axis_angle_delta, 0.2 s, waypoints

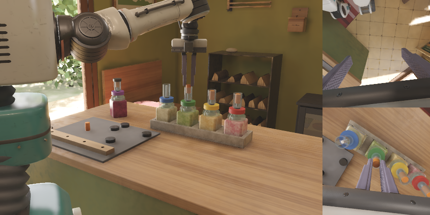R 398 -655 204, 0 0 -100, -48 -88 0, 18. L 316 197 289, 0 0 -100, 0 100 0, 128. Base. Camera -701 -144 439, 91 -33 -27, -34 -94 0

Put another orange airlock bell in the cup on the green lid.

right position: 0.0 0.0 -0.3; rotation: -0.10 -0.97 0.24 0.1; gripper: 3.9
left position: 0.0 0.0 0.0
base: 0.0 0.0 0.0
